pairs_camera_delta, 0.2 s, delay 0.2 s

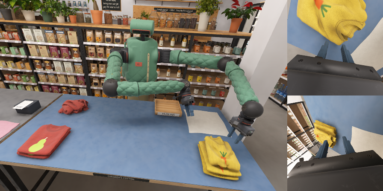R 321 131 929, 17 97 -16, -10 18 98, 46. L 526 252 795, -16 87 48, -23 -50 83, 41. Base. Camera 711, 5 -87 -49

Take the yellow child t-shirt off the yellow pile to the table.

R: position x=+54 y=+15 z=-8 rotation rx=-4.0 ry=+6.4 rz=+1.6 | L: position x=-2 y=+1 z=+12 rotation rx=-1.5 ry=+11.4 rz=+7.6 | base forward=+0 left=+0 turn_left=+0.0
